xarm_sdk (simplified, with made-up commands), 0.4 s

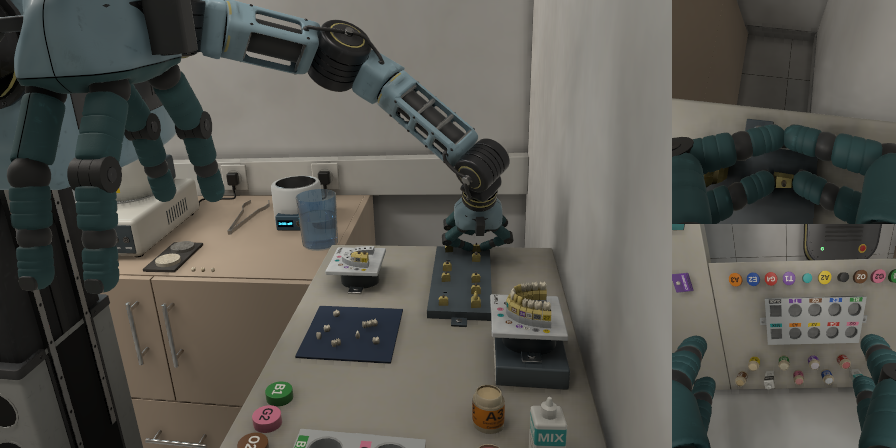R 341 -359 375, 0 0 -100, 0 100 0, 112, tips 19 -66 131, 19 66 131, -19 66 131, -19 -66 131. L 524 432 19, -5 51 -86, 99 11 0, 0, tips 19 7 108, 19 -7 108, -19 -14 108, -19 14 109. Base. Camera 541 -655 489, -24 90 -36, 97 23 -8
right.set_servo_cartesian([341.2, -359.5, 374.7, 179.9, -0.1, 179.9])
right.set_gripper_position(850)
right.move_thumb(18.6, -65.9, 131.1)
right.move_index(18.6, 65.7, 131.2)
right.move_middle(-18.6, 65.7, 131.2)
right.move_ring(-18.6, -65.8, 131.2)
left.set_servo_cartesian([524.5, 432.2, 19.2, 179.7, -31.0, 96.5])
left.set_gripper_position(0)
left.move_thumb(18.6, 6.7, 108.3)
left.move_index(18.6, -6.9, 108.2)
left.move_middle(-18.6, -13.8, 108.4)
left.move_ring(-18.6, 13.8, 108.5)
base.move(0.0, 0.0, 0.0)

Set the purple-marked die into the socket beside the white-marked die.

right.set_servo_cartesian([341.4, -359.3, 374.7, 179.9, -0.1, 179.9])
right.move_thumb(18.6, -65.8, 131.2)
right.move_ring(-18.6, -65.7, 131.2)
left.set_servo_cartesian([517.7, 429.4, 61.7, 179.8, -31.1, 100.1])
left.move_thumb(18.6, 5.6, 107.8)
left.move_index(18.6, -5.2, 107.3)
left.move_middle(-18.6, -11.0, 107.3)
left.move_ring(-18.6, 11.1, 107.4)
base.move(-0.1, 0.2, 0.0)
